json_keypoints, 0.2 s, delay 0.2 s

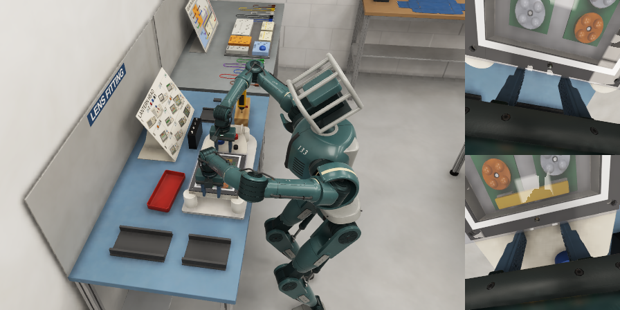R 389 -252 110, 0 -1 -100, 96 -28 0, 50. L 467 6 105, 1 2 -100, -96 28 0, 50. Base. Camera 497 1136 1364, -8 -73 -68, -99 13 -2
{"right": {"points": [388.9, -250.5, 230.1, 355.3, -242.1, 110.0, 422.7, -261.9, 110.3]}, "left": {"points": [466.7, 4.1, 224.9, 433.9, 16.0, 104.9, 500.9, -3.7, 105.0]}, "base": [0.0, 0.0, 0.000]}

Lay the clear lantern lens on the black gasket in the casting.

{"right": {"points": [387.7, -252.7, 228.1, 354.5, -242.6, 107.9, 421.8, -262.4, 108.2]}, "left": {"points": [465.9, 4.6, 225.2, 433.1, 14.7, 105.0, 500.1, -5.0, 105.3]}, "base": [0.1, 0.0, 0.000]}
